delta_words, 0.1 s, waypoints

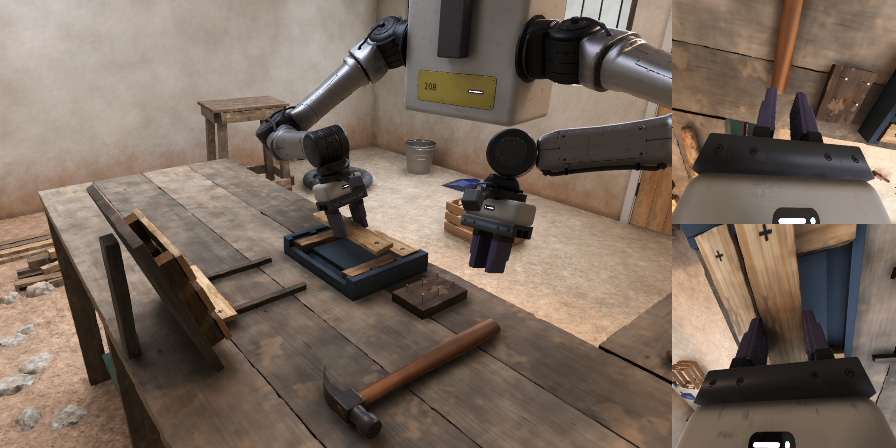R 27 409 933, 28 94 -18, -81 12 -58, 44. L 238 364 685, -19 94 -28, -60 11 79, 20. Base. Camera 493, 0 40 92, 100 1 0

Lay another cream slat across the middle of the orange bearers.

R right 5 away 3 tipaway 0 close 10 L right 0 tipaway 0 B500500500
